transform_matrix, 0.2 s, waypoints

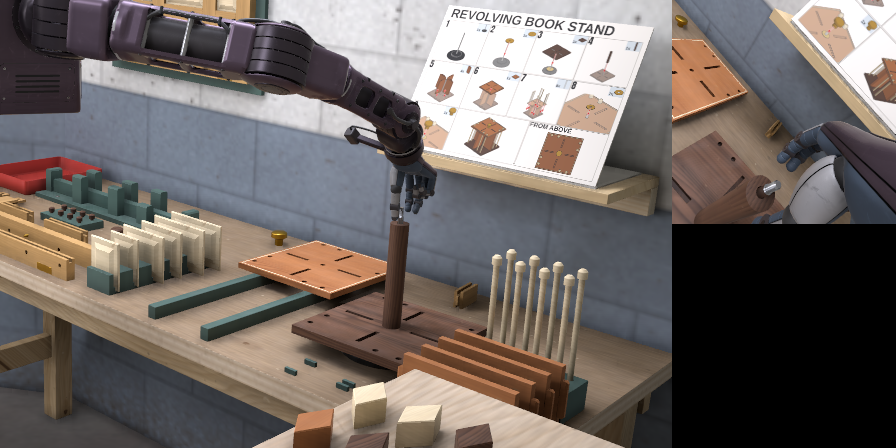R 624 -240 259, -1 0 -100, 85 52 -1, 53, tips 13 7 105, 20 72 105, 5 72 105, -9 34 56, -18 33 50. Base. Camera -316 -1619 696, 49 83 -27, 87 -49 6
matrix: -0.524 0.851 -0.014 0.624 0.852 0.524 -0.003 -0.240 0.005 -0.014 -1.000 0.259; gripper: 0.053; thumb: 0.013 0.007 0.105; index: 0.020 0.072 0.105; middle: 0.005 0.072 0.105; ring: -0.009 0.034 0.056; little: -0.018 0.033 0.050
base: 0.000 0.000 0.000

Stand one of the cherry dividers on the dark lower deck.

matrix: -0.524 0.851 -0.015 0.612 0.851 0.524 -0.003 -0.241 0.006 -0.015 -1.000 0.296; little: -0.018 0.033 0.049
